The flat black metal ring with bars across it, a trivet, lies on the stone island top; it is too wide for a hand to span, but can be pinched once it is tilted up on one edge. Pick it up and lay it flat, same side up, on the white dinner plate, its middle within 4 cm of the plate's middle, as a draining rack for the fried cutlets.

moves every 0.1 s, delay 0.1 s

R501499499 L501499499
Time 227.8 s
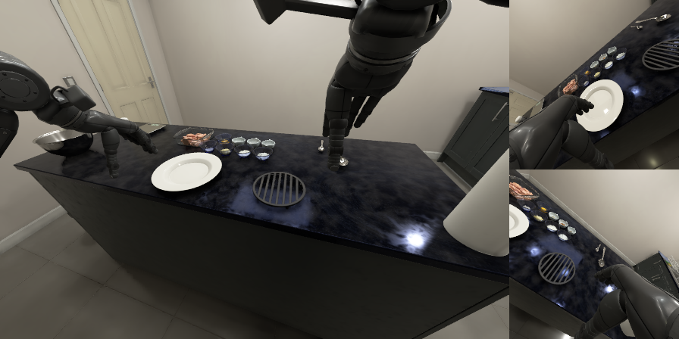C534 R530533315500600500530500595096t515488623i521606624m504606625r487607622l472604602e592506257 L421554343500600500471500404096t515512623i521394624m504394625r487393622l472396602e372556277

Rt507504501i500503499m500501500
Rt537527501i501509496m500509499r500504499
Rt558557487i503525486m500522495r499513495l497504497
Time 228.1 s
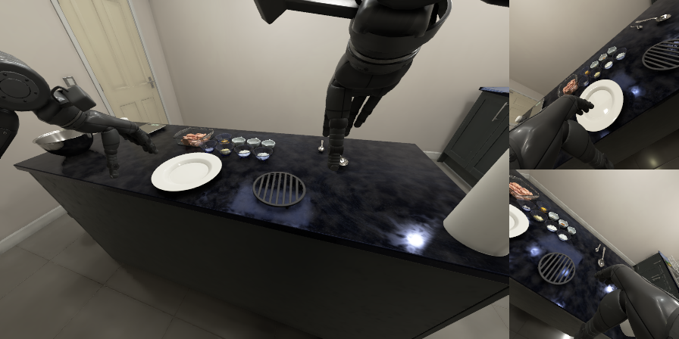C534 R530533315500600500530500595096t519490624i521607624m504607625r487607622l472604602e592506257 L421554343500600500471500404096t515512623i521394624m504394625r487393622l472396602e372556277

Rt550582467i505530479m500539482r497528485l494509493
Rt510588453i505530475m500535479r496531480l490516486
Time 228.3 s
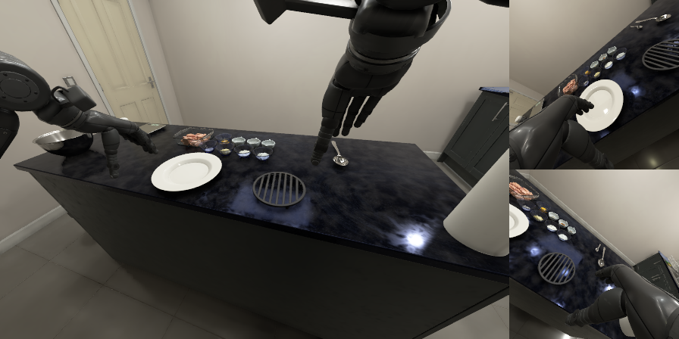C534 R530533315500600500530500595082t565525619i523621617m504622623r487615619l471605602e592506257 L421554343500600500471500404096t515512623i521394624m504394625r487393622l472396602e372556277

Rt486562464i503516485r496521484l491516485
Ri501505495l494508492
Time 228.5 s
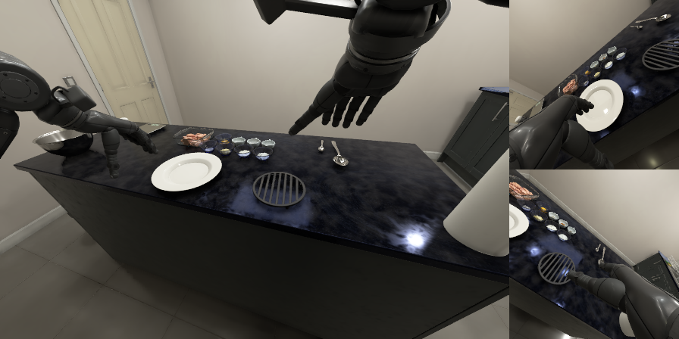C534 R530533315500600500530500595054t580570594i525635606m504644611r485633608l467611598e592506257 L421554343500600500471500404096t515512623i521394624m504394625r487393622l472396602e372556277

Rt488509496i499498502m501500501r499502498
Rt495494506i493473520m500479514r500489509l499499500
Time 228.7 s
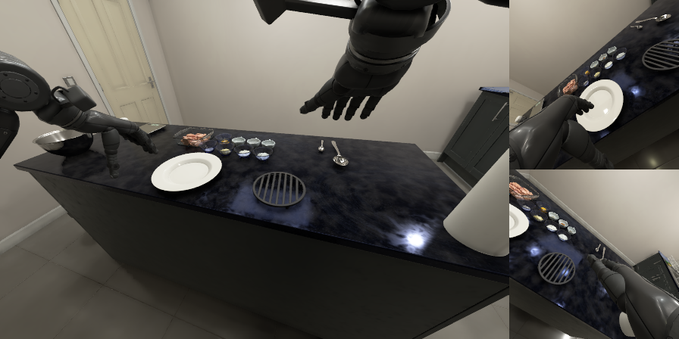C534 R530533315500600500530500595031t562600576i526641600m504651604r483642601l462618591e592506257 L421554343500600500471500404096t515512623i521394624m504394625r487393622l472396602e372556277

Rt492479512i490441528m500425517r503447521l502477512
Rt483465511i492421520m501400482r506409497l510438505
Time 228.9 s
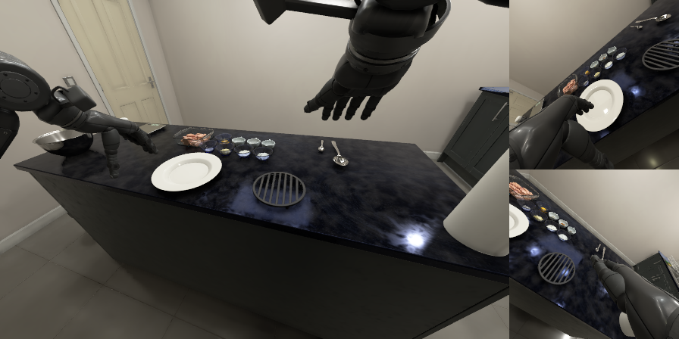C534 R530533315500600500530500595020t558597581i522626613m504638614r483635607l461616593e592506257 L421554343500600500471500404096t515512623i521394624m504394625r487393622l472396602e372556277

Rt471456500i497437506m502421455r507415458l515425476
Rt472463495i500466498m502466455r504453448l512448458
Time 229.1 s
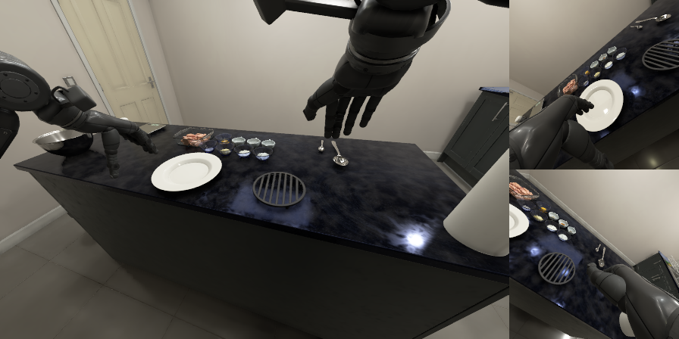C534 R530533315500600500530500595000t547576589i516573629m505560608r487566613l468572604e592506257 L421554343500600500471500404096t515512623i521394624m504394625r487393622l472396602e372556277

Rt481479494r502489467l507483464
Rt490490496l503499484
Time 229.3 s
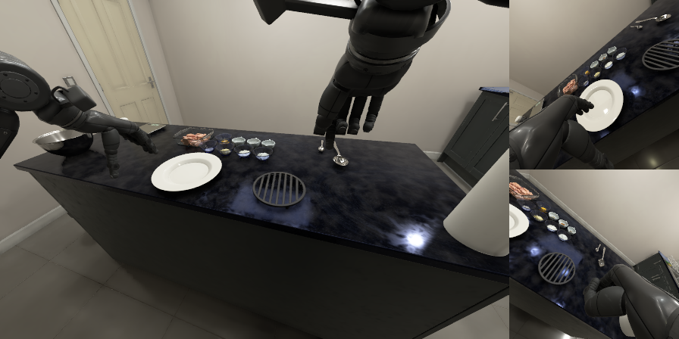C534 R530533315500600500530500595000t528551585i516555626m506544577r490540572l476538570e592506257 L421554343500600500471500404096t515512623i521394624m504394625r487393622l472396602e372556277

Rt496497496i501496499r500500496l501501494 Lm500501500r500501500
R501501501t498498498i501496499 L506498501502503499500t500494501i500506501m500506500r500506500l500504502
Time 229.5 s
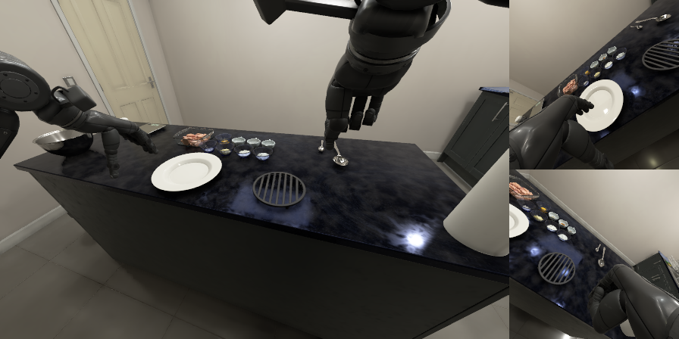C534 R530533315500600500530500595000t523546582i516553626m506543575r490540568l477539561e592506257 L421554343500600500471500404096t515512623i521394624m504394625r487393622l472396602e372556277

R502503505i501496499 L514498505504508497500t500489501i500511501m500512500r500512500l500509504
R503506510501500500500 L522499509505512495500t500488501i500512501m500512500r500512500
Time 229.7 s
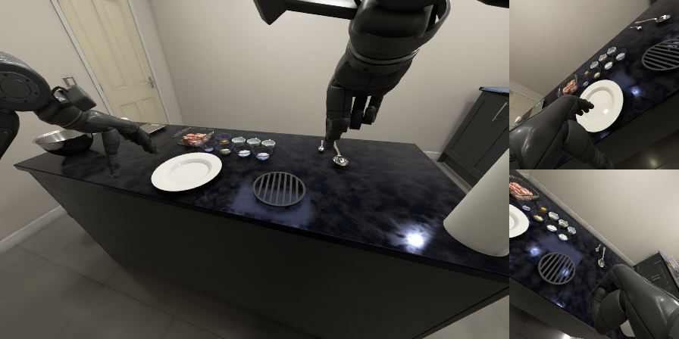C534 R530534316500600500530500595000t522545581i517550625m506543575r490540566l478539560e592507258 L422554344501600502467502405096t515509624i521398625m504397625r488397622l472398604e373556277

R504509514 L525500511506514494500t500487500i500512500m500512500r500512500l500504502
R505512518501500500500 L527501511506515494500t500488500i500511500m500512500r500512500l501506503
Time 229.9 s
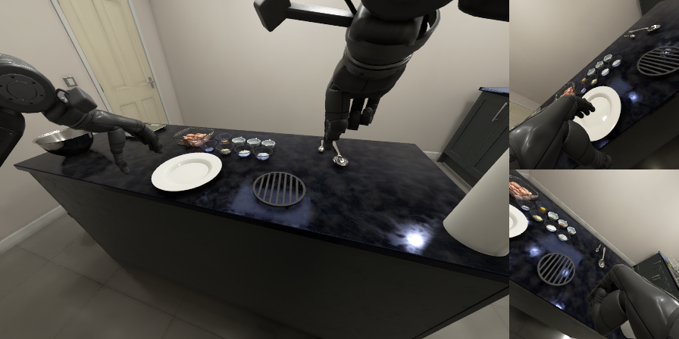C534 R531535318500600501530499595000t521545581i517548625m506543575r490540566l478539560e592508259 L427554346506600505459507409079t515500624i521406626m504406625r488406622l472404606e373557279

R505515520501500500500 L526501510507515494500t500488500i500511500m500512500r500512500l501510503
R505516521502500500500 L526502510507514494500t500487500i500511500m500512500r500512500l500515502
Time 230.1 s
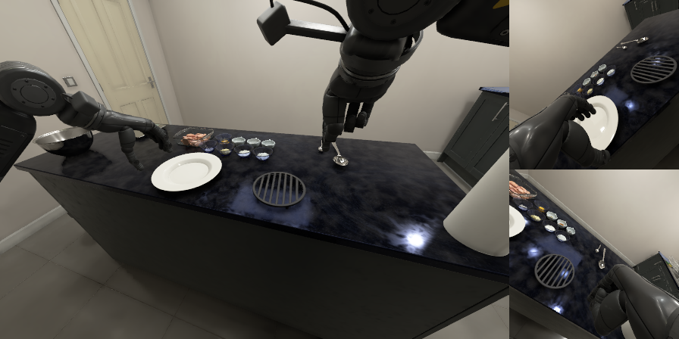C534 R531538323500600501530499596000t521545581i517548625m506543575r490540566l478539560e592510261 L433554349511599509449513415064t515493624i521414626m504414625r488413622l472406608e374557280

R505518521 L526503510507514494500t500489500i500511500m500512500r500512500l500514501
R505518520502500499500 L526503509507515494500t500490500i500512500m500512500r500511500l500511500
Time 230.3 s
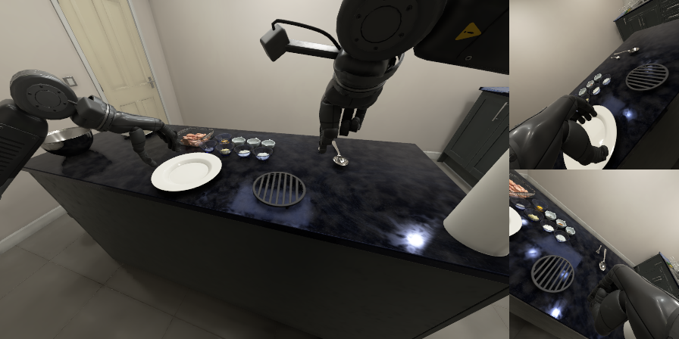C534 R532542328500600502530498595000t521545581i517548625m506543575r490540566l478539560e592513263 L439555352516598512441520422049t515485624i521421626m504421625r488421622l473417609e375558281

R505519520 L526504509506515493500t500492500i500506500m500505500r500505500l500505500
R504520519 L526505508506515493500t500498500i500504500m500504500r500504500l500504500
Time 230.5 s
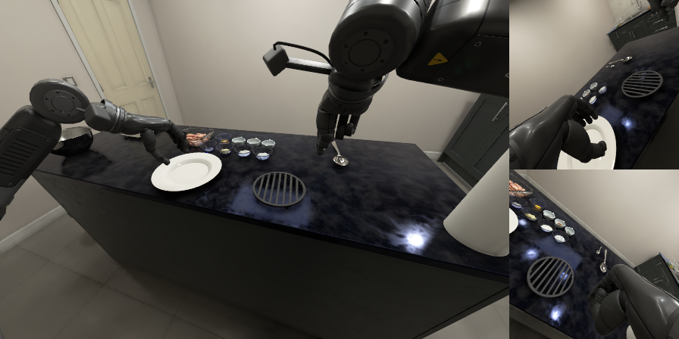C534 R533547332501600503530497595000t521545581i517548625m506543575r490540566l478539560e591515265 L445556354522596515433526430036t515479624i521428626m504428625r488428622l473424609e376560283

R503521518501500500500 L525505508507515494500t500497500i500502500l500504500
R503522517502500500500 L526506507507515494500t500495499i500505499m500503499
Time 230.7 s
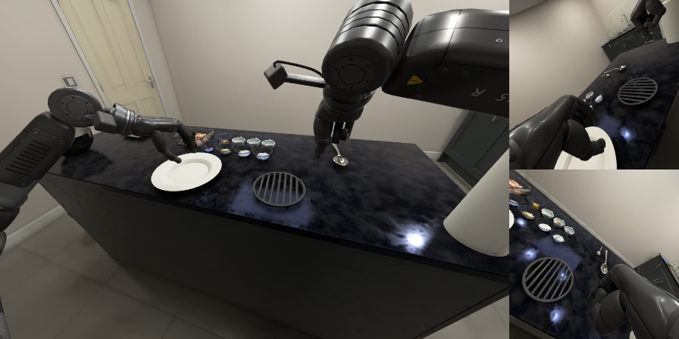C534 R534551337501600503530497595000t521545581i517548625m506543575r490540566l478539560e591518267 L450557356529594516427532439033t515477624i521430626m504430625r488429622l472426609e377562285

R503522515 L525507507507514494500t500498500i500501500m500501500l500502500
R503524514502500500500 L525508506507514494500
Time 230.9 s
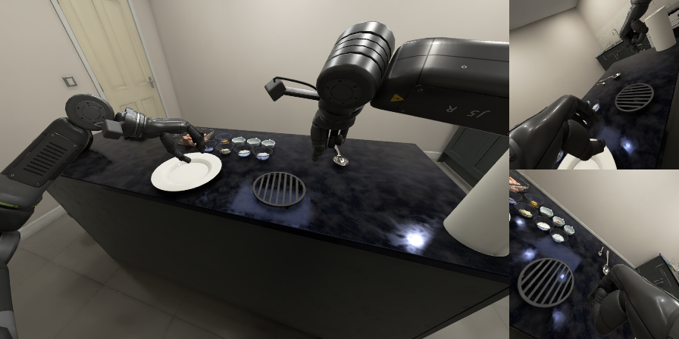C534 R534556341501600504530495595000t521545581i517548625m506543575r490540566l478539560e591520269 L456559358534592518423538449028t515474624i521432625m504431625r488430622l473428609e379564288

R502525513 L525509505507515494500
R501526511 L525510505506515494500t500501500e513513514
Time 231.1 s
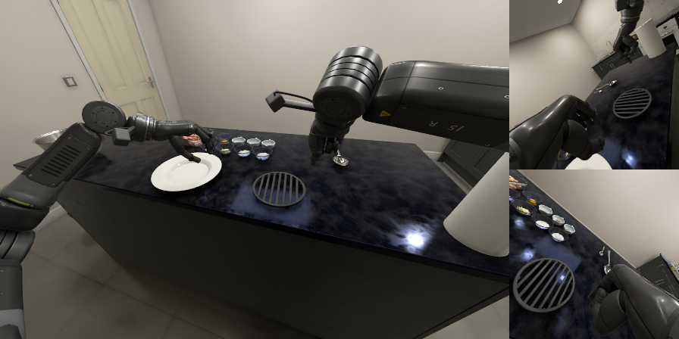C534 R535562344502600505530494595000t521545581i517548625m506543575r490540566l478539560e591523270 L461561360540590518420544460029t515475624i521431626m504431625r488430622l472428609e382567291

R500526510501500500500 L525510505506515494500e515513515
R499526508502500499500 L524510503507515494500
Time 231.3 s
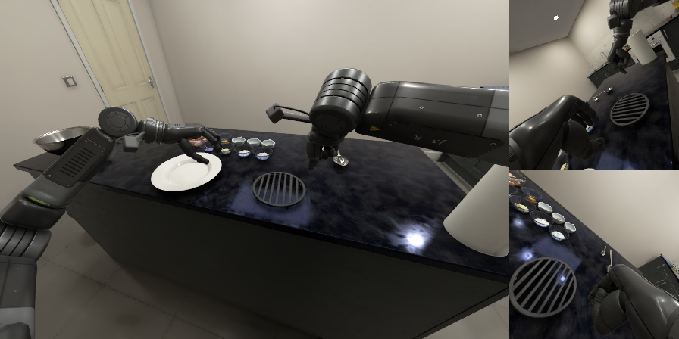C534 R535567347502600506530494595000t521545581i517548625m506543575r490540566l478539560e590526272 L467563361546587517418550471029t515475624i521431626m504431625r488430622l472428609e385570294

R499527505 L524512502507515494500
R499526503 L524513501507515494500
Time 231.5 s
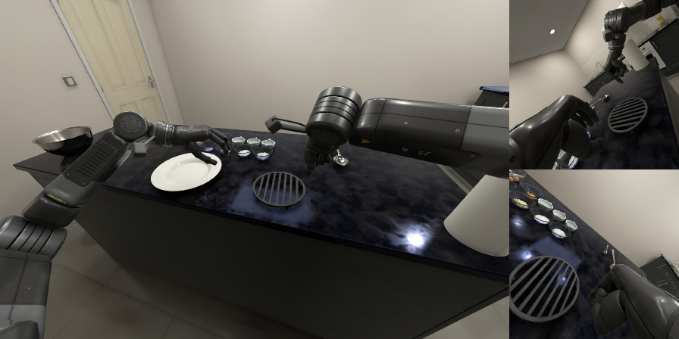C534 R534573348502600507529493595000t521545581i517548625m506543575r490540566l478539560e590529273 L472566362552584516418554483029t515476624i521431626m504431625r488430622l472428609e389573297

R499523502501500500500 L524514501507515494500
R498521501 L524517500506515494500
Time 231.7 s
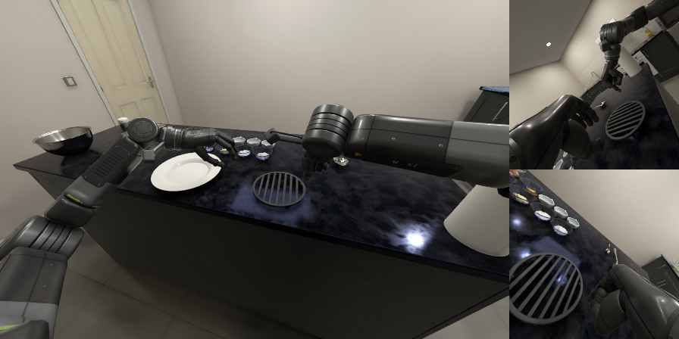C534 R534579349502600507529493595000t521545581i517548625m506543575r490540566l478539560e590532274 L477568362558580514419559496029t515476624i521431626m504431625r488430622l472428609e393578300

R498520500501500500500 L523520499506515494500
R499516499 L520521498506513495500
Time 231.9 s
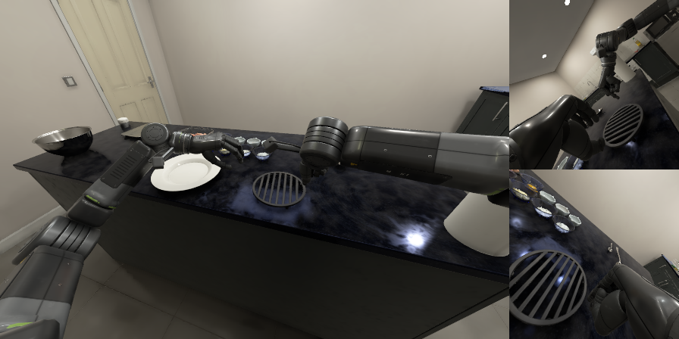C534 R533584350503600508529492595000t521545581i517548625m506543575r490540566l478539560e590534275 L482573362563577511422562507029t515476624i521431626m504431625r488430622l472428609e399582303

R499512499 L516521498505510496500
R499507499 L510514498503506497500
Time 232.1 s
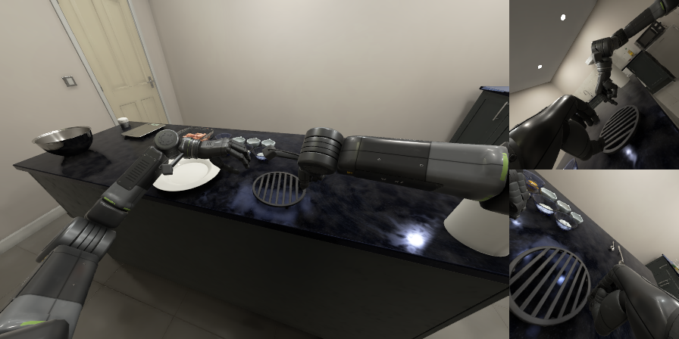C534 R533587350503600508529492595000t521545581i517548625m506543575r490540566l478539560e590535276 L487577362566574508426565517029t515476624i521431626m504431625r488430622l472428609e403586304

L504505498
hold
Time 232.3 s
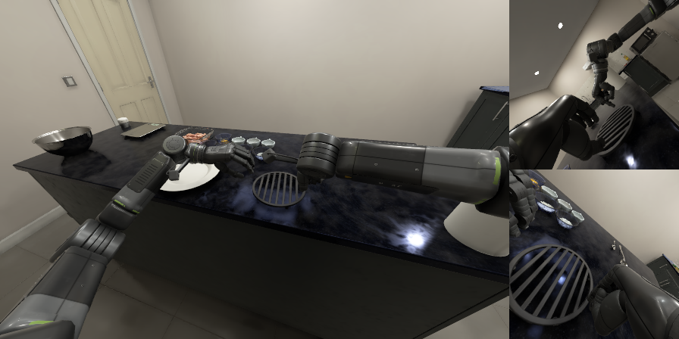C534 R533589350503600508529492595000t521545581i517548625m506543575r490540566l478539560e589535276 L488580362568573507428566521029t515476624i521431626m504431625r488430622l472428609e404587304

hold
L500499499
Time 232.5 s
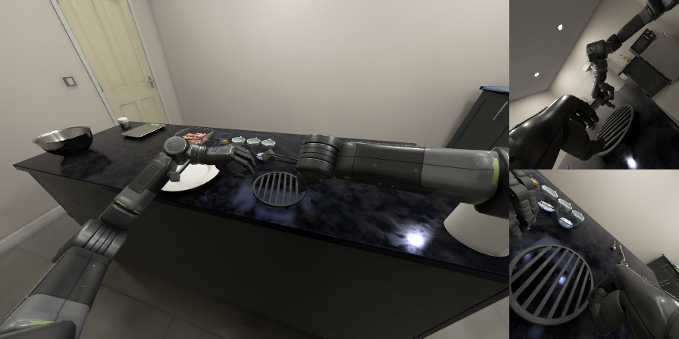C534 R533589350503600508529492595000t521545581i517548625m506543575r490540566l478539560e589535276 L488580362568573507428566521029t515476624i521431626m504431625r488430622l472428609e404587304

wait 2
R502498498 L501498498
R502497498
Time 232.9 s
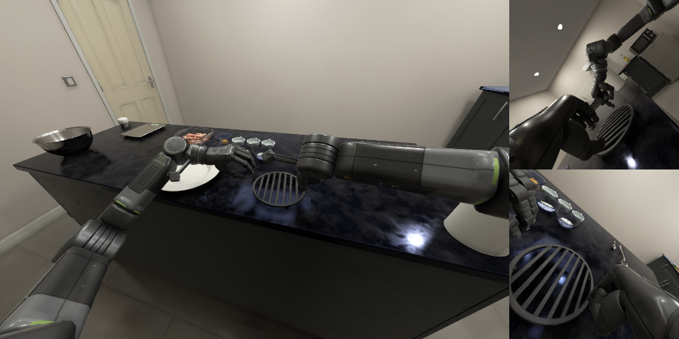C534 R533589350503600508529492595000t521545581i517548625m506543575r490540566l478539560e590535276 L488580362568573507428566521029t515476624i521431626m504431625r488430622l472428609e404587304

hold
hold
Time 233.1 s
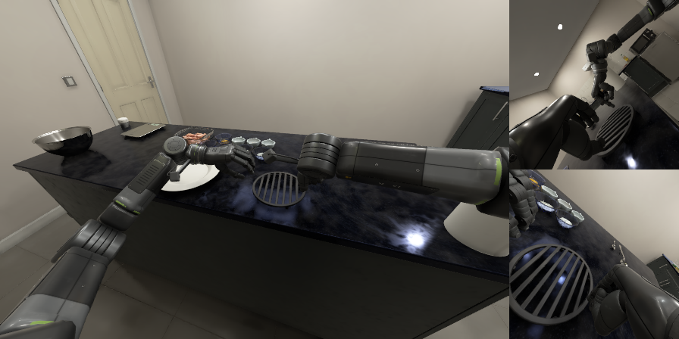C534 R533589350503600508529492595000t521545581i517548625m506543575r490540566l478539560e590535276 L488580362568573507427566521029t515476624i521431626m504431625r488430622l472428609e404587304

R501500499
R500505499 L501499500500500501500
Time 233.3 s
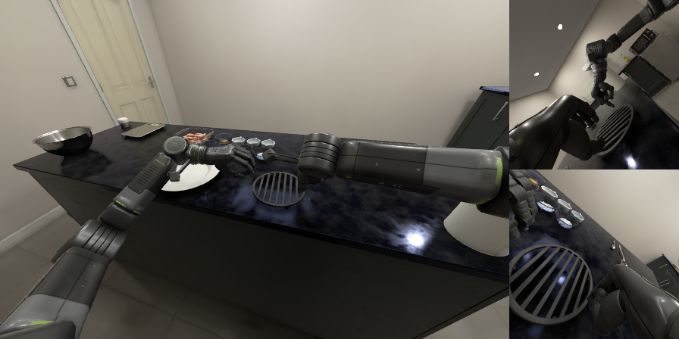C534 R533589350503600508529492595000t521545581i517548625m506543575r490540566l478539560e590535276 L488580362568573507427566521029t515476624i521431626m504431625r488430622l472428609e404587304

R500510499 L502499500
R500511499501500500500 L503500500
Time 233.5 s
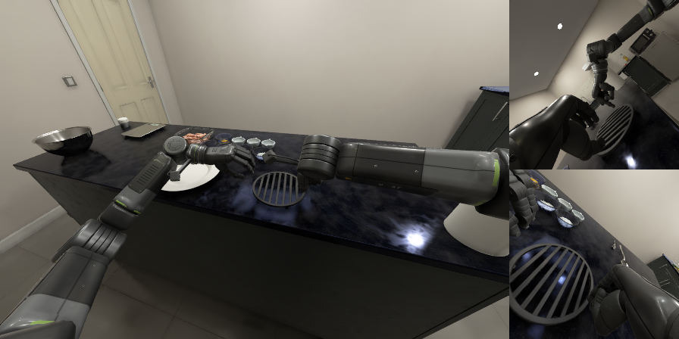C534 R533591350503600508529492595000t521545581i517548625m506543575r490540566l478539560e590536276 L488580362567574507427565521029t515476624i521431626m504431625r488430622l472428609e404587304

R500509499 L503500499
R500508498 L503499498
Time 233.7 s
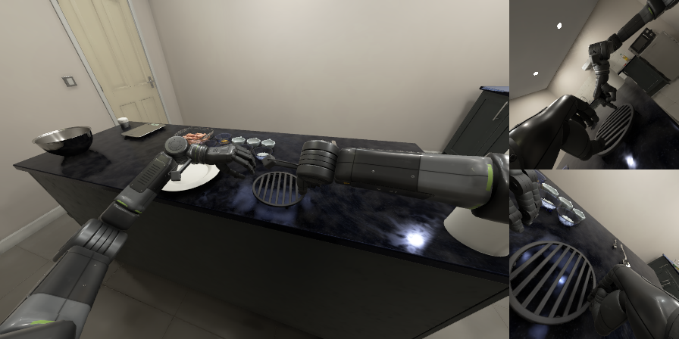C534 R533592350503600509530490595000t521545581i518547624m506543575r490540566l478539560e590537276 L489581362567574507427565521029t515476624i521431626m504431625r488430622l472428609e404587305

R500511497 L503500498
R501513497 L504500499
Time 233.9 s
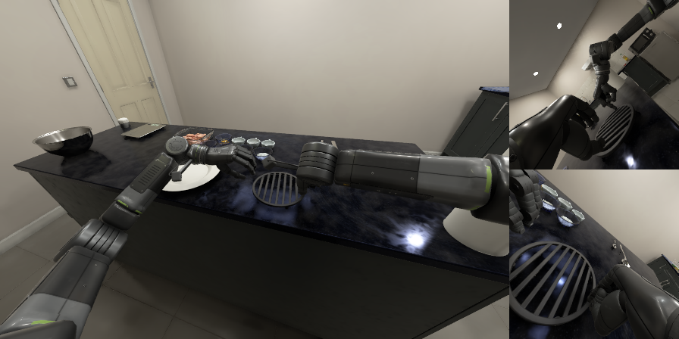C534 R533592351503599510530489595000t521545581i518547624m506543575r490540566l478539560e590538277 L489581362567574507427565521029t515476624i521431626m504431625r488430622l472428609e405587305

R501515497i499501500 L504501500
R502518497 L505500500
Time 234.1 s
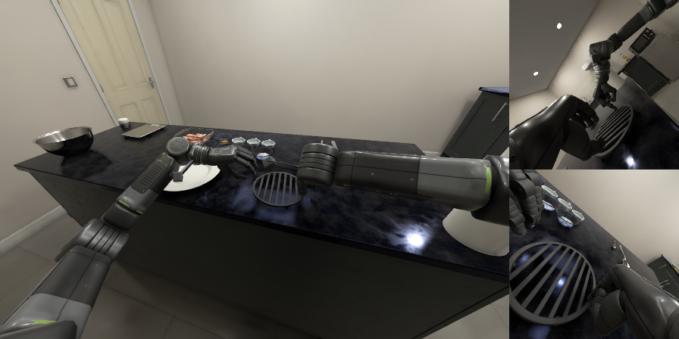C534 R533593351502599511530489595000t521544581i517547624m506543575r490540566l478539560e590538277 L490581362567574507427565521029t515476624i521431626m504431625r488430622l472428609e405587306

R502519496 L505501500i500501500r500501500l500501500
R501521496i500501500 L506501500t500495499i500503499m500501499
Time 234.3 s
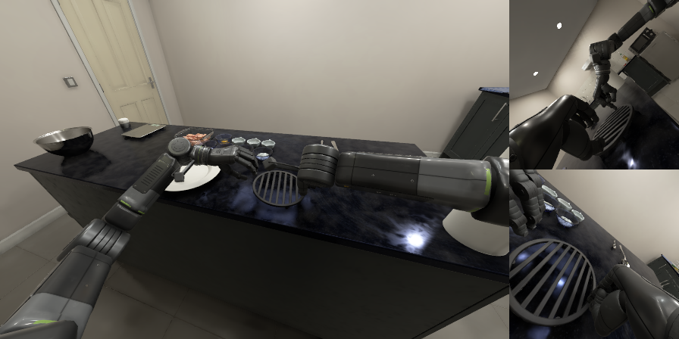C534 R534593351502599511530489595000t521544581i518545624m506543575r490540566l478539560e590538277 L491581363567573507427565521029t515476624i521431626m504431625r488430622l472428609e406588306

R500520497 L508502500t500498500i500502500m500502500r500502500l500502500e502498502
R498517497i499505502 L511503500t500495499i500503499r500502500l500502500
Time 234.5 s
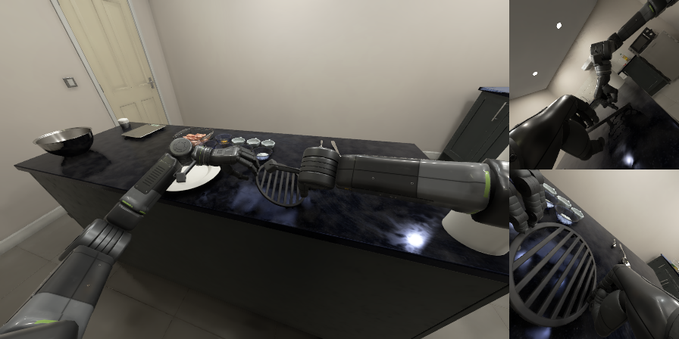C534 R534594351502599511530489595000t521543580i518544623m506543575r490540566l478539560e590539277 L493582363567574507427565521025t515473624i521433625m504432625r488431622l472429609e406588306

R498517497t500501500 L514504500500500500500t501488497i500507498m500504499r500503500l500503500
R498517497497500500500i499506502 L516505499t500500501i501500500m499500500
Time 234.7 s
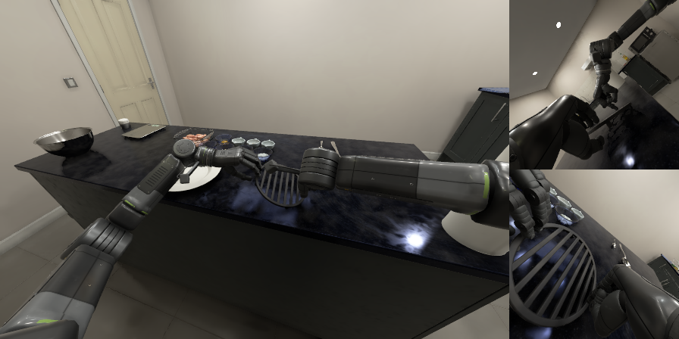C534 R534595351502599511530488595000t521544581i518545624m506543575r490540566l478539560e591539278 L496583363567574507427565521020t515469623i521436624m504433625r488433622l472431609e408588307

L516504500t501493498i500503499m500502499r500503500l500503500
L513503500t501493498i500504499m500503499
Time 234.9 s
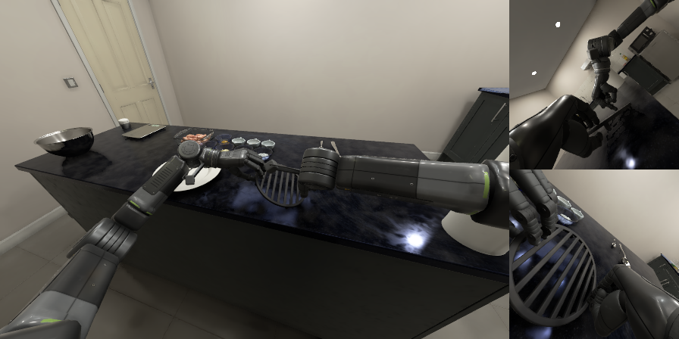C534 R534595351502599511530489595000t521544580i518544623m506543575r490540566l478539560e591539278 L498584363567574507427565521018t515468623i521436624m504434625r488434622l472432609e408589308

R498516498i499505502 L510502500t501489497i499507499r500504500l500505500
R498512498 L508495500t499506502i500497502m500500501r500502500l500503500
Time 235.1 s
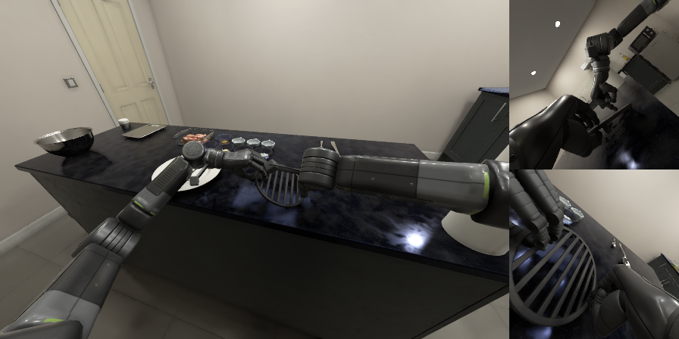C534 R534595351502599511530489595000t521544580i518544623m506543575r490540566l478539560e591539278 L501585362567574506427565521009t516462622i521440624m504437624r488436622l472434609e410590308

R497507498i499506502 L507489501t499509503i500494502m500502502r500503500l500503500
R497507498i498508502 L505489500
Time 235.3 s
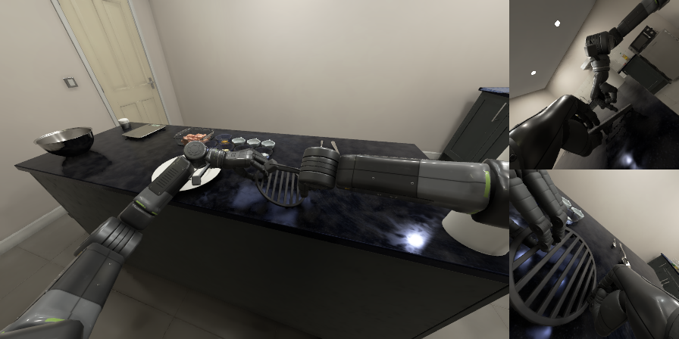C534 R534594350502599510530490595000t521544580i518545624m506543575r490540566l478539560e591539277 L503583362567574506427565521019t516471624i521437625m504436625r488438622l472436609e412589309

R498507498 Lt500488497i500506498m500501499r500503500l500502500
Ri499506502 Lt502471490i499515495m500504497
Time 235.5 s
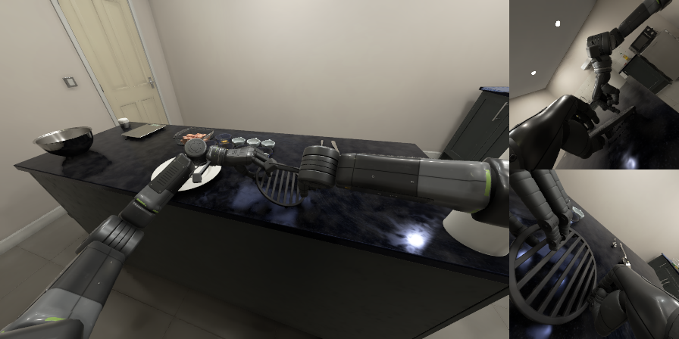C534 R534594350503600510530490595000t521544580i518546623m506543575r490540566l478539560e590538277 L503582362567574506427565521020t515473625i521436625m504438625r488439622l472437609e412588309

Ri498508503 Lt503467487i499517495m500505497
Ri498507502 Lt504471486i499513495m500505497
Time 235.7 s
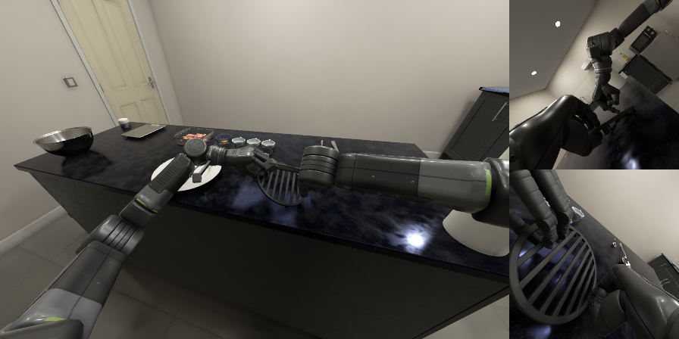C534 R534594350503599510530490595000t521544580i517546624m506543575r490540566l478539560e590538277 L503582362567574506427565521005t515461622i520442623m504440623r488441622l472438609e412588309

Ri499505502 Lt504472485i500515494m500505498
Lt504470485i500517493m501506498l500501500
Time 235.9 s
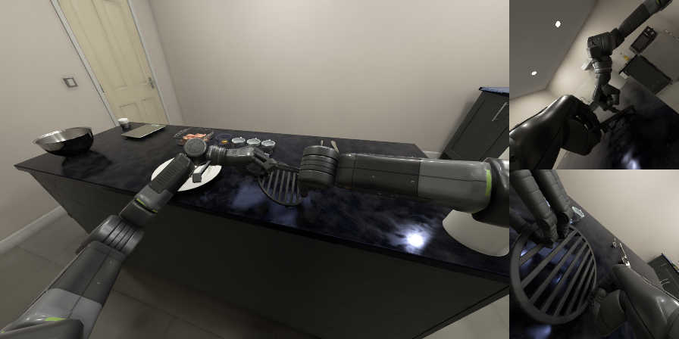C534 R534594350503599510530490595000t521544580i517547624m506543575r490540566l478539560e590538277 L503582362568573506427565521004t515461622i520442624m504441623r488441622l472438609e412588309

Ri498507502 Li500518493m501507498r500503500l500503500
Ri499506502 Lt504470484
